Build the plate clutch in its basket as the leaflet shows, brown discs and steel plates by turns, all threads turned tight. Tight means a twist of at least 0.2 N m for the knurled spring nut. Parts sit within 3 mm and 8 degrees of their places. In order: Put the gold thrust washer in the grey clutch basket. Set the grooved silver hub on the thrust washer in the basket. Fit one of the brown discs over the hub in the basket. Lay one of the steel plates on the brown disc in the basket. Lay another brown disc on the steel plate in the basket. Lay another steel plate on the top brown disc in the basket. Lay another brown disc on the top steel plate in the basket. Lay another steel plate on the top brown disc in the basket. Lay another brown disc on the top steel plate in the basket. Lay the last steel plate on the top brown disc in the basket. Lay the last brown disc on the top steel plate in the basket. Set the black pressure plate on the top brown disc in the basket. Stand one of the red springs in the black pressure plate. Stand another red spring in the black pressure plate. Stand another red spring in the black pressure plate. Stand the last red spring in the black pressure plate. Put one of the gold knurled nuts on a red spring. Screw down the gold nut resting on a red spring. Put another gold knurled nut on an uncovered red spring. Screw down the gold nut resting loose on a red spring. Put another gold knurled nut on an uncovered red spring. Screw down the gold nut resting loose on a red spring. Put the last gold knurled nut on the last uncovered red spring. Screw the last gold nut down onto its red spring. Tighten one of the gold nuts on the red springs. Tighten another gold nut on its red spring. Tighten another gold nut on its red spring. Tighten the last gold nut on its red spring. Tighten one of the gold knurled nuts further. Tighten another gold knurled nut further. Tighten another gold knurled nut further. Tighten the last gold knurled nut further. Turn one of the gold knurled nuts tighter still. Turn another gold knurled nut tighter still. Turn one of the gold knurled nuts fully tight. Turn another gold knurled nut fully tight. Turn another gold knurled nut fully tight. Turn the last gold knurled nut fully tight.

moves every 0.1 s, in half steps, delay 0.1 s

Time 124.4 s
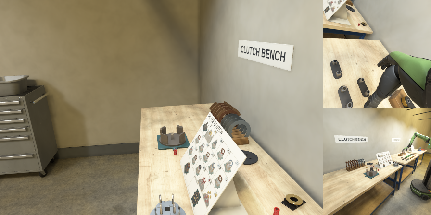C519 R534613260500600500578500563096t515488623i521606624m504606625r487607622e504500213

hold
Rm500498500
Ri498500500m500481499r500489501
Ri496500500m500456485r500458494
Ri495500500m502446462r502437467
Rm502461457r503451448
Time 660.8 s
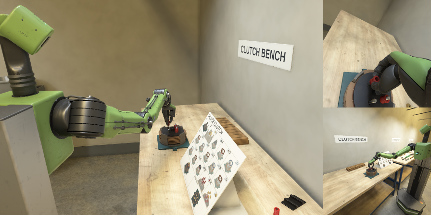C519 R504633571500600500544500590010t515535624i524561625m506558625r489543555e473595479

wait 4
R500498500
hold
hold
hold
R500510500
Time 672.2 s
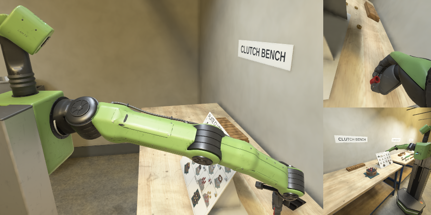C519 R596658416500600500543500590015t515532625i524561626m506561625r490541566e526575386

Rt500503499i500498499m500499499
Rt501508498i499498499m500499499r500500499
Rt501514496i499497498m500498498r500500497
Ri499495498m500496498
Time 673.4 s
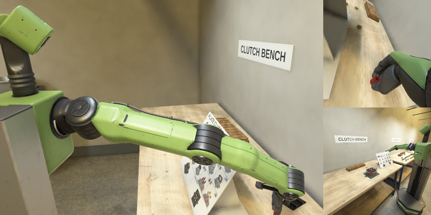C519 R596658415500600500542500591010t515534624i524560626m506559625r490541558e526575386

R506438519503478499500t503510497r500501499
R513432539505482498500
R520432561508490495500
R527434578511496493500
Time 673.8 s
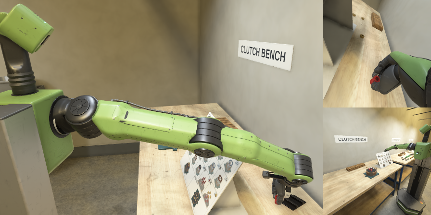C519 R597646419501600502529498596010t515534624i524560626m506559625r490542556e527571390

R529438585514502492500t501507498i498495498m500497499r500501499
R528442587516506491500
R525442588517510489500
R523442589519512488500
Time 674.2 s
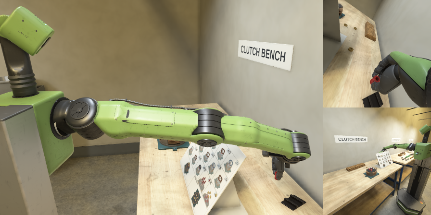C519 R603633437506599511528488595011t515534624i524560626m506559625r490543556e529566397

R520442590519512488500
R519442588521512489500t502509498i499494498
R517442587524512487500t502510497i499493498m500496498
R513438588526512488500t502511497
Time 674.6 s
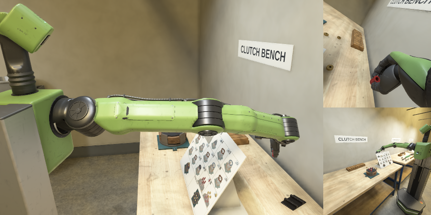C519 R608621456516596523535473590011t515533624i523560625m506559625r490543555e529561400

R506436587526514486500
R501436585528514487500
R495434583529516485500
R489434583529516485500
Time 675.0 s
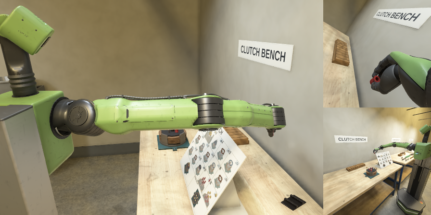C519 R611607475527588538540453579011t516534624i524560626m506559625r490543555e530558401

R479434582531516484500
R464436581531518484500
R450442578530520483500
R437450573525520484500
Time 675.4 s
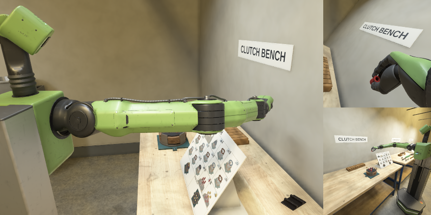C519 R607593493542575552542434562011t516534624i524560626m506559625r490543555e529561399

R425462571518520485500
R416474567512518490500
R411486568506516496500
R411496570498514499500
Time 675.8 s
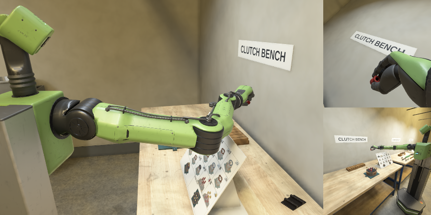C519 R593584507556563554543422546010t516534624i524560626m506559625r490543555e528578401

R410502572492510504500
R413508570486504508500
R415514569485500512500
R416520567483496513500
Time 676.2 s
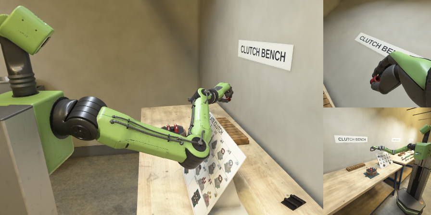C519 R574585521558567547549426546010t516534624i524560626m506559625r490543555e519599420

R417524565480494514500
R418528566479492518500
R417530565481490518500
R415532563481486518500
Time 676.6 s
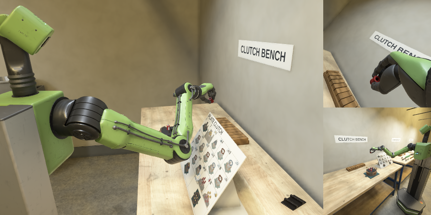C519 R556591535548579538554439558010t516534624i524560626m506559625r490543555e507607441

R416534561478486520500
R415536558477486522500
R414538556477484522500
R411542551477484522500
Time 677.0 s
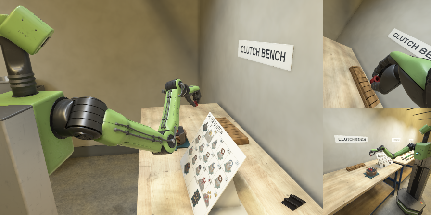C519 R538598547533590529555457571010t516534624i524560626m506559625r490543555e495607457

R411544546477486522500
R413550541477486522500
R415558535477488522500
R423568530477492522500
